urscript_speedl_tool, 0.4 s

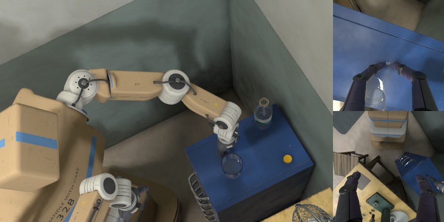R -318 1472 297, 0 100 0, 34 0 94, 126, tips 0 -74 146, 0 74 147. L -40 1792 584, -1 100 0, 71 0 70, 19, tips 0 18 146, 0 -17 147. Camera 1810, -14 91 39, 99 15 0

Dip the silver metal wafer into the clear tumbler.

speedl(in_tool([0.001, -0.001, 0.000, 0.00, 0.00, 0.00]), a=5) # right
rq_move(0) # right
set_thumb([0.000, 0.000, 0.000]) # right
set_index([0.000, 0.000, 0.000]) # right
speedl(in_tool([0.002, 0.000, 0.008, 0.00, 0.00, 0.00]), a=5) # left
rq_move(217) # left
set_thumb([0.000, 0.000, 0.000]) # left
set_index([0.000, 0.000, 0.000]) # left
